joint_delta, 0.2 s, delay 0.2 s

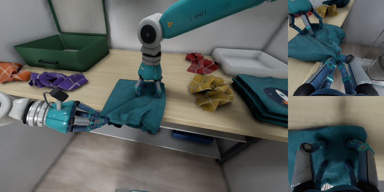R joints 83 8 -98 59 -91 60 28, 496 18 826, 10 4 -99, -76 -65 -10, 72, tips 0 -43 123, 42 0 123, 0 43 123, -42 0 123. L joints -2 44 -31 114 -98 39 -113, 335 149 829, 30 -83 -48, -69 -53 49, 1, tips 0 10 125, 5 0 128, 0 -5 127, -7 0 125. Torso joints 492. Base. Head 5 42. Camera 159 8 1092, 74 7 -67, 9 -100 0

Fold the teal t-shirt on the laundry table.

R500500500500499499500501t500500500i500500500m500501500r500500499 L509504506529442482502499t500467474i452500455m500547456r540500458 B500500500 E500499
